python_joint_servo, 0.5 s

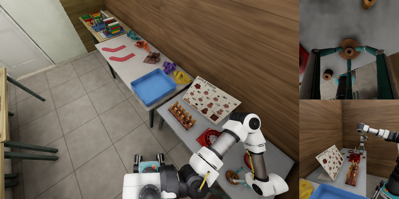R joints 119 43 100 126 91 59 -146, 10 -654 49, 0 0 -100, -92 38 0, 49, tips 0 -31 199, 27 16 199, -27 16 199. Torso joints 295. Base. Camera 114 -13 1049, 52 -1 -85, -3 -100 -1
arm.servo_j([2.074, 0.750, 1.737, 2.202, 1.594, 1.023, -2.542])
arm.gripper.move(0.049)
arm.move_thumb(0.000, -0.031, 0.199)
arm.move_index(0.027, 0.016, 0.199)
arm.move_middle(-0.027, 0.016, 0.199)
torso.move(0.295)
base.move(0.000, 0.000, 0.000)

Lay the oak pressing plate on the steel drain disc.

arm.servo_j([2.064, 0.776, 1.793, 2.190, 1.636, 0.984, -2.562])
arm.gripper.move(0.048)
arm.move_thumb(0.000, -0.029, 0.199)
arm.move_index(0.025, 0.015, 0.199)
arm.move_middle(-0.025, 0.015, 0.199)
